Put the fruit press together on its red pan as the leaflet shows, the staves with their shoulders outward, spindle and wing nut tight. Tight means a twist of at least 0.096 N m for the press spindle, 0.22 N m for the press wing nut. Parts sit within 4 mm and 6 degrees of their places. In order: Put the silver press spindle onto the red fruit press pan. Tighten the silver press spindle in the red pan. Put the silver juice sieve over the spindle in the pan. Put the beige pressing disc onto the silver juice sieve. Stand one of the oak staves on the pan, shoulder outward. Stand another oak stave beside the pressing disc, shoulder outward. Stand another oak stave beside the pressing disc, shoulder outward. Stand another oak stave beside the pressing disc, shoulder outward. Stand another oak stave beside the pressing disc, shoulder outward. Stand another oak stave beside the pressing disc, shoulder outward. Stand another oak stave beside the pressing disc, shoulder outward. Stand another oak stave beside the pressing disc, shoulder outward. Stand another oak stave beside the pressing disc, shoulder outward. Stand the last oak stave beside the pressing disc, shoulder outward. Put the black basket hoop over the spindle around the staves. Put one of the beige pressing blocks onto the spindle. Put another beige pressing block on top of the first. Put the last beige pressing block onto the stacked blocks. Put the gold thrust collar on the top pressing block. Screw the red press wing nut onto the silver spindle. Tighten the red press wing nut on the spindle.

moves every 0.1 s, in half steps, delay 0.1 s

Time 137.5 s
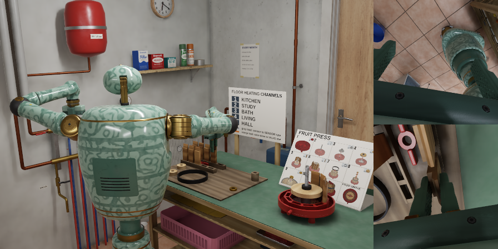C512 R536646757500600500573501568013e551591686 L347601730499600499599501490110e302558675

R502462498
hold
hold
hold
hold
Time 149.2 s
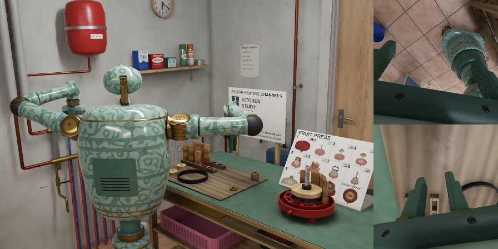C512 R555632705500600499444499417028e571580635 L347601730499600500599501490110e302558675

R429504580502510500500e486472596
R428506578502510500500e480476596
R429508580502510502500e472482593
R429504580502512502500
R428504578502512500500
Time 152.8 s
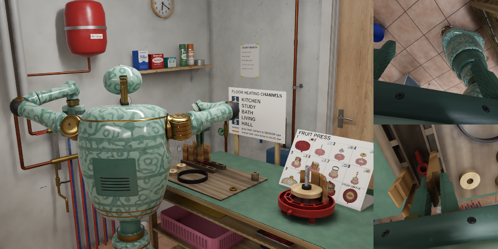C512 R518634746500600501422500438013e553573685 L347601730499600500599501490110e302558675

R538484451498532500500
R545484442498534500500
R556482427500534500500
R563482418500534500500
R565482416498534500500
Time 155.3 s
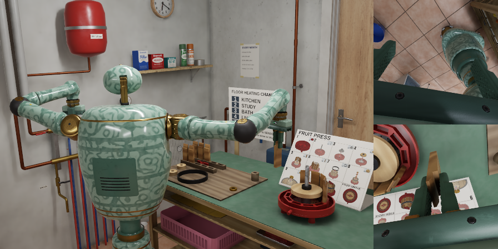C512 R602609639499600502439498579013e555576589 L347601730499600500599501490110e302558675

R560484427498530500500
R545488442498524498500
R531490461498516498500
R513494485500506498500
hold
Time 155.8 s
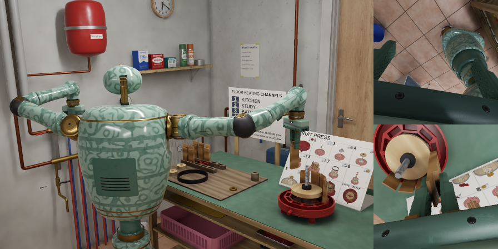C512 R615605623499600501458499591013e555571589 L347601729499600500599501490110e302558675

R500500500
hold
R502516500
R502548504498500502500
R504568504
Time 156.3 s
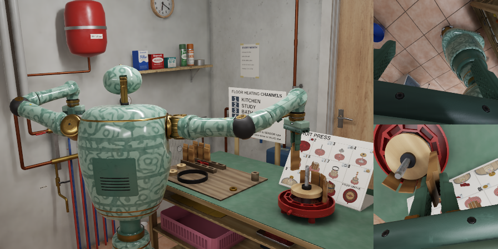C512 R615608623500600501458499591013e555572589 L347601729499600500599501490110e302558675

R502574502
R500572498
R500572498
R500554498
R500524500
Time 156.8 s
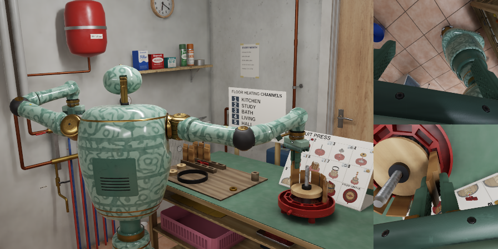C512 R615629624499600500458499591013e554583588 L347601729499600500599501490110e302558675

hold
hold
hold
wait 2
R498502498
R498506498
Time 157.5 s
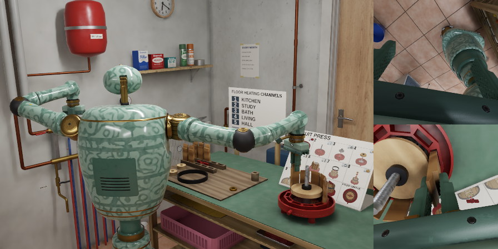C512 R615631624499600501458499591013e554585587 L347601729499600500599501490110e302558675

R498510498
R500510500
R500508500
R500510498500500500500
R500510498
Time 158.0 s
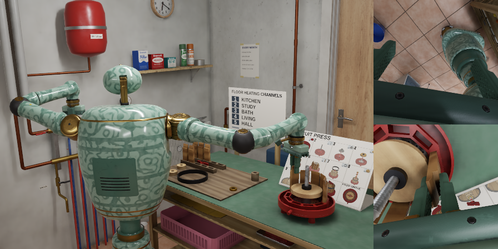C512 R615633624499600501458499591013e554586587 L347601730499600500599501490110e302558675

R500508500
R500508500
R500510500
R500510498e502510502
R500510498e500512502
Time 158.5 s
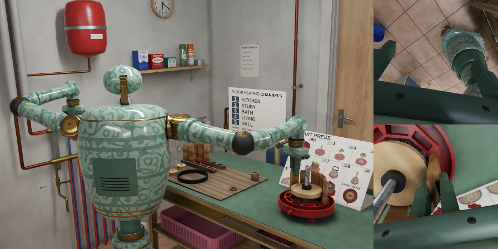C512 R615636624499600501458499591013e554587587 L347601729499600500599501490110e302558675

R500510498
R500508498
R500508498
R500510498
hold
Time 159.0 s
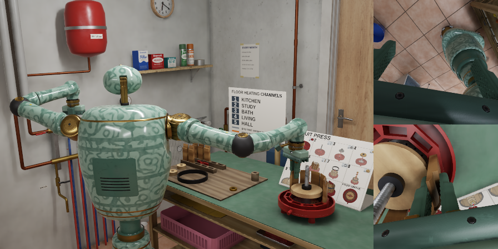C512 R615639624499600501458498591013e553590587 L347601730499600500599501490110e302558675

hold
R502502500500500500515
hold
R500500500
hold
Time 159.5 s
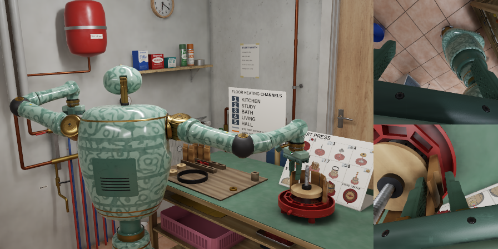C512 R615640624498600501458498591028e553590587 L347601729499600500599501490110e302558675

R500496500
R500480500
R498462500500498500500
R495448508500496500500
R488440521500492500500
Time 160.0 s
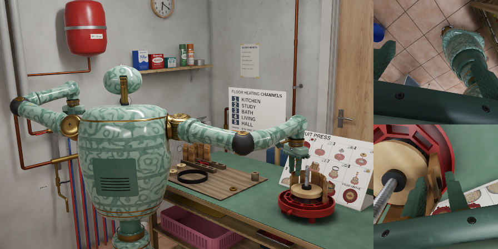C512 R615634624499600501457498590028e554588587 L347601729499600500599501490110e302558675

R473456542500488500500
R461478561500484500500e507496507
R463494559500474502500e507504509
R468502553500466502500e507502509
R461504563500464500500e509504513
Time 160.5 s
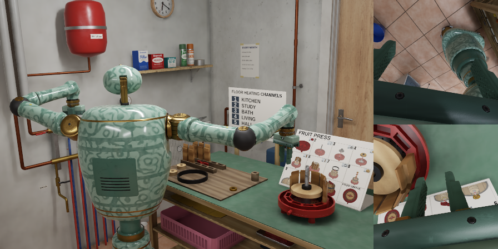C512 R607626637498600501442499581028e555583588 L347601730499600499599501490110e302558675

R451504580500466500500e516504523
R445506589500466500500e521504530
R444506593500466500500e523508538
R443508591500466500500
R443506591502466502500
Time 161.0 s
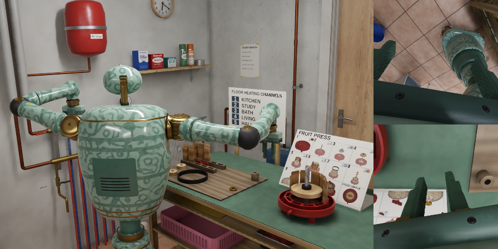C512 R592628660499600499418500557028e560584596 L347601729499600499599501490110e302558675

R443504591502468502500
R443506591500468500500
R446506593502466500500
R444506593502466500500
R444506593502466500500
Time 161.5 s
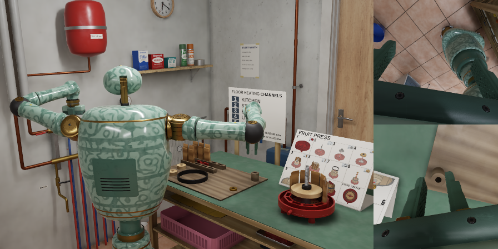C512 R577630685499600499404499528028e567583612 L347601730499600500599501490110e302558675

R443506591500466500500
R443506589500468500500
R443506591502466500500
R445506591502466502500e500484590
R444506593502466500500e492480595
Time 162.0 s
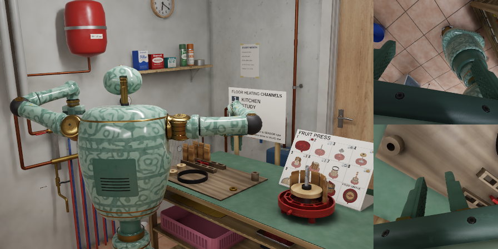C512 R561632710499600499400499496028e571580637 L347601730499600500599501490110e302558675

R444504593502466500500
R443504591502468500500
R443506591502468500500
R443506591502466500500
R445506591502466500500
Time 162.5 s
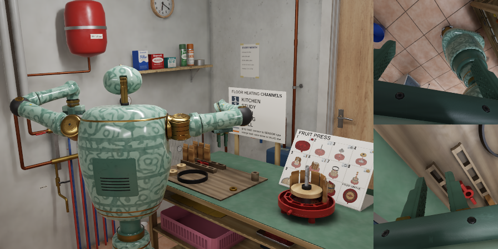C512 R545634736500600498407499464028e565576664 L347601730499600500599501490110e302558675

R443506591502466500500
R443504591504468500500
R447504589502468500500
R456504574502472500500
R467502555502480500500
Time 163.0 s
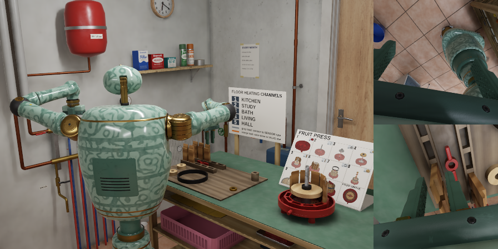C512 R530635760500600498423499437028e549576689 L347601730499600500599501490110e302558675

R484500527502490500500
R497500508
hold
hold
R506520501502502500500
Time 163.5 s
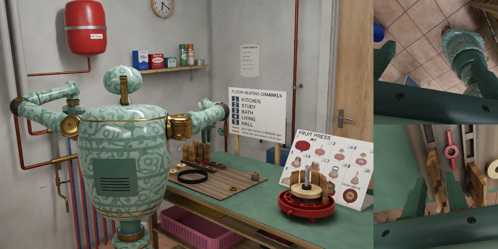C512 R526636766500600499427499432028e542576696 L347601729499600500599501490110e302558675

R508542501
R506550501502500500500
R502546500
R500526500
hold
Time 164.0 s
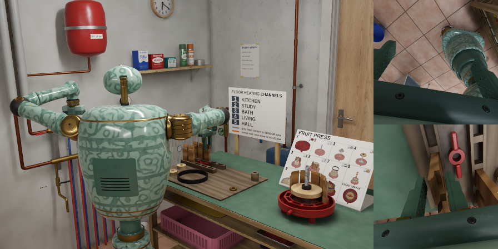C512 R527647766500600500427500432028e542582696 L347601730499600499599501490110e302558675

R500500498
R502500498500500500472
hold
hold
hold
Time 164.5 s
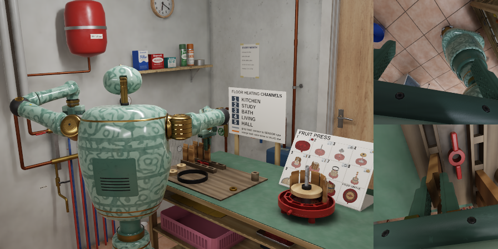C512 R527647766499600500427500432013e542582696 L347601729499600500599501490110e302558675

hold
hold
R502494500
R502470500
R502442500
R500420500
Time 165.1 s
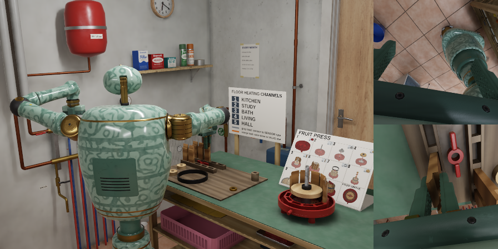C512 R527643766499600500427499432013e542581696 L347601730499600499599501490110e302558675

R504410496
R517418468500504500500
R531436439500510500500
R538462427500520500500
R540480424498528502500
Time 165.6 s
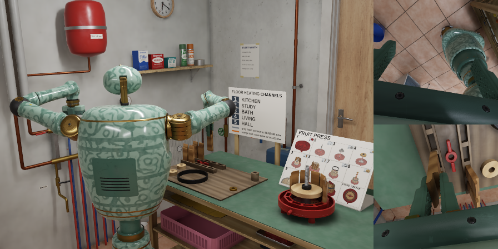C512 R532623758501600502423501436013e549570689 L347601730499600499599501490110e302558675

R543488416498528502500
R546488408498526500500
R550488403498524500500
R552488399498522502500
R550490401498522502500
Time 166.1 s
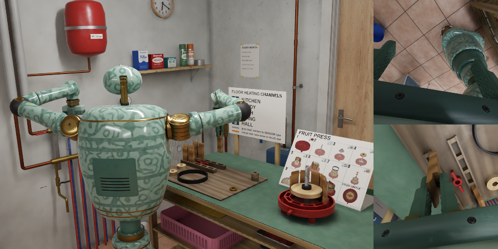C512 R545619733500600502410501457013e564571666 L347601730499600499599501490110e302558675

R550490403498522500500
R550488401498522500500
R552488399498524500500
R552490401498524502500
R550490401498524502500
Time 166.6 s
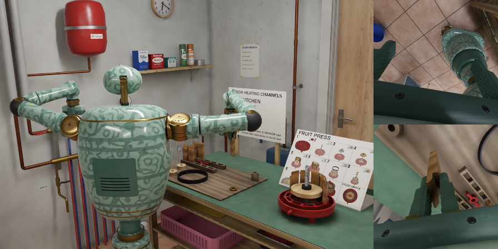C512 R559616706500600502403500477013e571577639 L347601729499600499599501490110e302558675

R550488403498522500500
R550490401498522500500
R550492401498522500500
R550490403498522500500e475500418 Le500500500
R550488401498524500500e469480416
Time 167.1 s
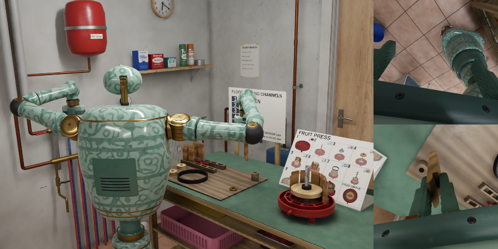C512 R573614680499600502400499498013e568585614 L347601729499600500599501490110e302558675

R552488399498524500500e465472419
R552488401498522500500e459464419
R552488401498522500500e458462429
R552486401500522500500
R550486401500524498500
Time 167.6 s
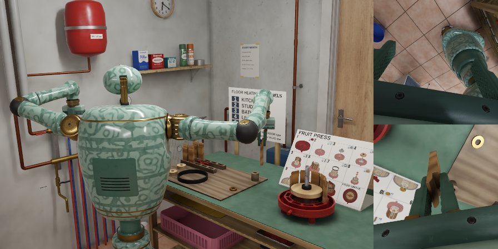C512 R587610653499600501402499520013e558577592 L347601729499600500599501490110e302558675

R550490403498524498500
R550490403498522500500
R550488403500522500500
R548488406500522500500e480488482
R540492422498518500500
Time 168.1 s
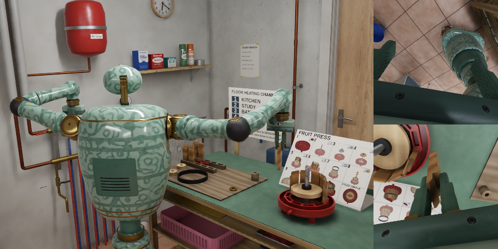C512 R601607626499600502409498541013e548572581 L347601729499600500599501490110e302558675

R529494441498514498500
R516496471
hold
R500500500
hold
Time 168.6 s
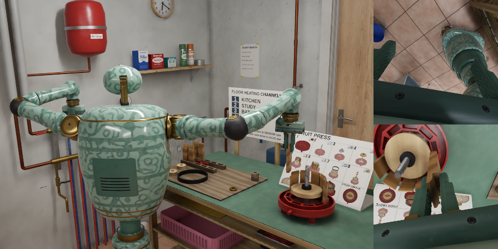C512 R606606616500600501413499548013e546570579 L347601729499600500599501490110e302558675

R500504500
R502530500500500502500
R502560502
R502572502
R502572500498502500500
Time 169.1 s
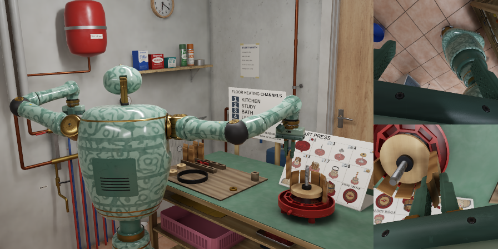C512 R606615616499600501413498548013e547574579 L347601729499600500599501490110e302558675

R500572500e498550498
R498566500500500500500
R500540500
R500512498
hold
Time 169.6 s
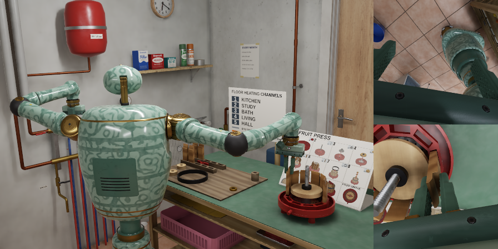C512 R607631616499600501413498549013e546586579 L347601729499600500599501490110e302558675

R498498500
hold
R500504500500498500500
R502508500
R500510500
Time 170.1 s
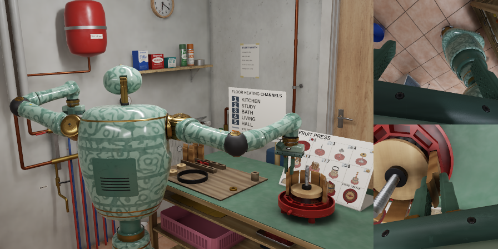C512 R606631616499600501412498548013e546586578 L347601729499600500599501490110e302558675

R500510500
R500510500
R500510500
R500510500
R500512500
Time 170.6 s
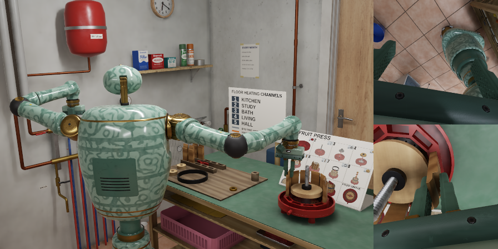C512 R606634616499600501412498548013e546587579 L347601729499600500599501490110e302558675

R500512500
R500510500
R500508500
R502510500
R502510500
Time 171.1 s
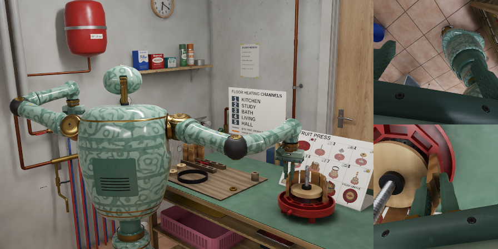C512 R606638616499600501412498548013e546589579 L347601729499600500599501490110e302558675

R500510500
R500512500
R500510500
R502510500
R502502500500500500500
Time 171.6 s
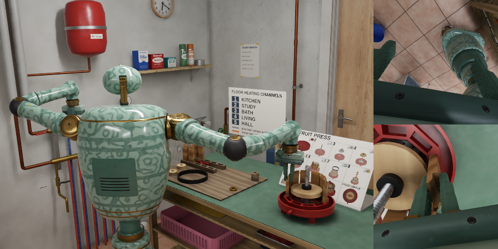C512 R606639616499600501412499548013e545590579 L346601729499600500599501490110e302558675

hold
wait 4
R500500500
hold
hold
hold
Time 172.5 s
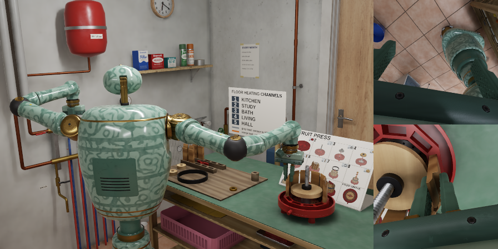C512 R606639616499600501412499548013e545590578 L347601729499600500599501490110e302558675

hold
R502500500500500500515
hold
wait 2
R498492500
R500476500500500502500
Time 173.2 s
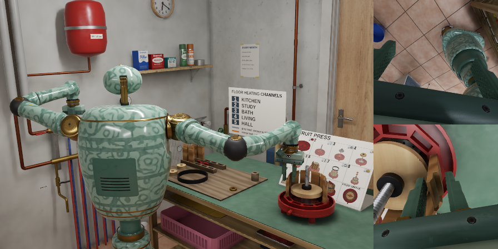C512 R607639616499600501412499548028e545590579 L347601729499600500599501490110e302558675

R498458504500498502500
R493444509500496500500
R482444526500494500500
R464464551500492500500
R452484568500486500500
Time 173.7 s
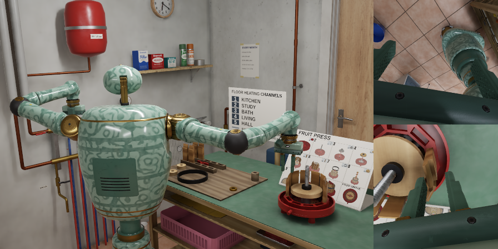C512 R605628619499600501411498546028e546583579 L347601729499600500599501490110e302558675

R450498572500476500500e509512509
R448504573500472500500
R444504579500476500500
R441504583500480502500
R439506587502480502500
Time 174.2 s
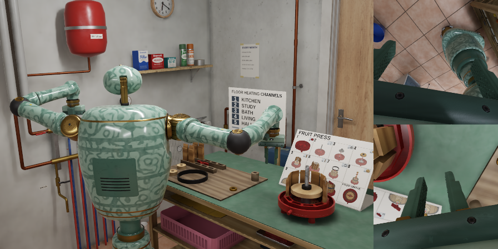C512 R590626639499600500404499527028e549584582 L347601729499600500599501490110e302558675

R439506587502478502500e534516543
R441506585500478500500
R441506585500480500500
R439506585502480502500
R439506585502480502500
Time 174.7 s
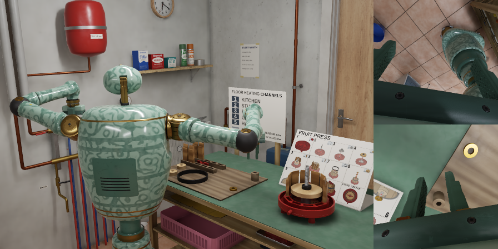C512 R573628663499600499400499507028e559587594 L347601729499600500599501490110e302558675

R441506585502480500500
R439504587502480500500
R439504587500480500500
R439506587500478502500
R439506585502478502500
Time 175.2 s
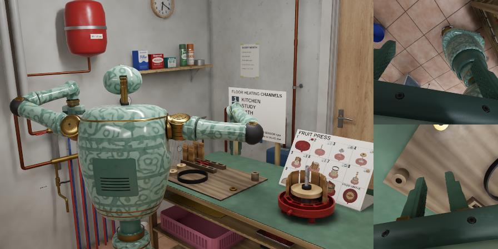C512 R557630686499600499401499488028e568584616 L347601729499600500599501490110e302558675

R441504585502480500500
R439504585502480500500
R437506588502480502500
R439506587502480502500e486474601 Le500500500
R441506585502480500500e478474600
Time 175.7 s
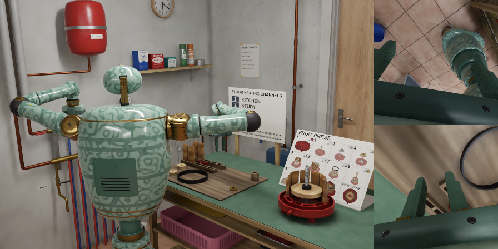C512 R540632710499600499405499469028e570578645 L347601730499600500599501490110e302558675

R439504585504480500500e470480599
R439504585502480500500
R439504587502478500500
R439506587502478500500
R439504585502480502500
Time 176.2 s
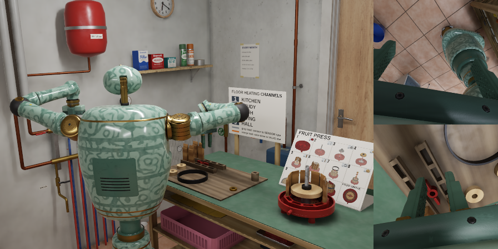C512 R523633733500600499413499450028e561573673 L347601730499600500599501490110e302558675

R439504585502480502500
R441506585504480500500
R444506579504482500500
R455502564502484500500
R473500542502490500500
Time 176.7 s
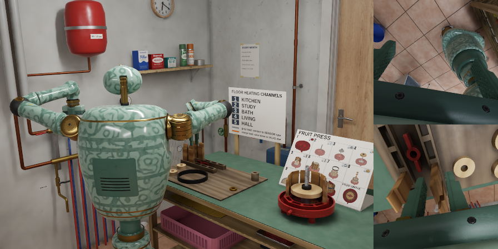C512 R506635756499600499424499435028e543573695 L347601730499600500599501490110e302558675

R490500519
hold
hold
hold
hold
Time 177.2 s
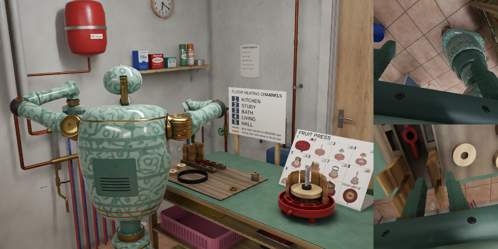C512 R503636762499600500427499432028e538573699 L347601730499600500599501490110e302558675

hold
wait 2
R504520500
R506544499500500498500
R506552499
R502546500
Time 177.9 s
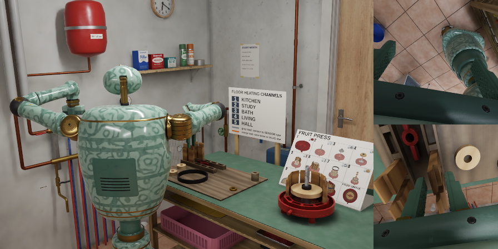C512 R504642762500600500427500432028e538576699 L347601730499600500599501490110e302558675

R500528498
R500508498
hold
hold
R500498500500500500472
hold
